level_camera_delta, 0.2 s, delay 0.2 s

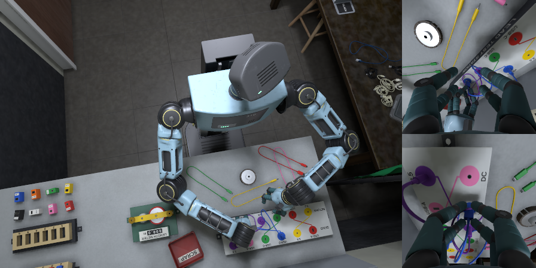R 193 1123 -129, 18 98 2, -18 1 98, 6, tips 19 -11 131, 19 11 131, -19 10 131, -19 -13 131. L 302 1045 -32, -17 97 -19, 74 0 -68, 38, tips 19 27 131, 19 -27 131, -19 -28 131, -19 27 131. Base. Camera 1209, 0 97 25, 100 0 0

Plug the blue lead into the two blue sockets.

R499509501500500500497t500502500i500498500m500499501r500505501 L500500500500500500501t500500500i500500500m500499500r500500500 B500500500
